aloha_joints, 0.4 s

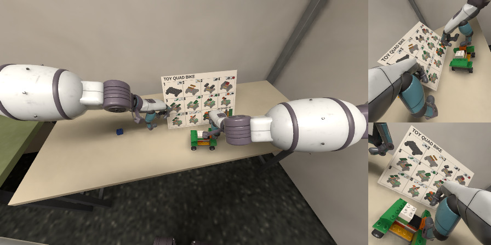R joints 118 49 -115 134 22 -71 97, 611 -94 93, 17 2 -99, 98 14 17, 22, tips 24 28 133, 25 88 135, 9 54 93. L joints 128 65 -116 132 52 -44 47, 589 169 135, 2 -1 -100, -82 58 -2, 26, tips 24 -26 134, 25 -90 135, 9 -54 93. Torso joints 420. Base. Head 6 51. Camera 218 8 607, 63 7 -77, 11 -99 0
[2.229, 1.132, -2.028, 2.301, 0.915, -0.775, 0.825, 0.22, 0.024, -0.026, 0.134, 0.025, -0.090, 0.135, 0.009, -0.054, 0.093, 2.051, 0.853, -2.007, 2.332, 0.377, -1.236, 1.684, 0.19, 0.024, 0.028, 0.133, 0.025, 0.088, 0.135, 0.009, 0.054, 0.093, 0.420, 0.000, 0.000, 0.000, 0.109, 0.885]

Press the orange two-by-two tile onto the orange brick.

[2.232, 1.131, -2.027, 2.298, 0.921, -0.775, 0.822, 0.22, 0.024, -0.026, 0.134, 0.024, -0.090, 0.135, 0.008, -0.054, 0.092, 2.041, 0.847, -2.025, 2.316, 0.353, -1.222, 1.697, 0.19, 0.024, 0.028, 0.133, 0.025, 0.088, 0.135, 0.009, 0.054, 0.093, 0.419, 0.000, 0.000, 0.000, 0.109, 0.885]
